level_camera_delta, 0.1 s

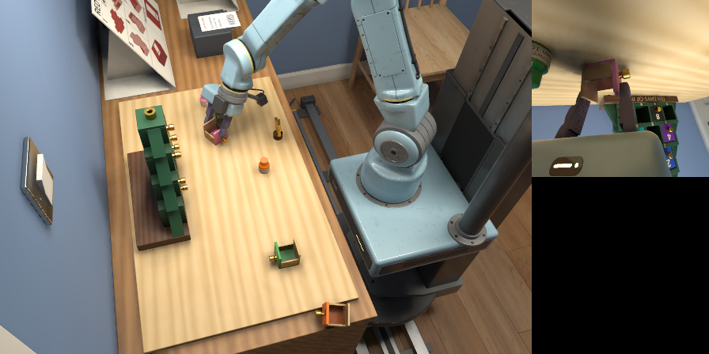R -107 826 776, -31 90 -31, 71 0 -71, 43. Camera 1678, 0 79 61, 100 0 0

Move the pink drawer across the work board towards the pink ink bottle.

R500500500500500500510
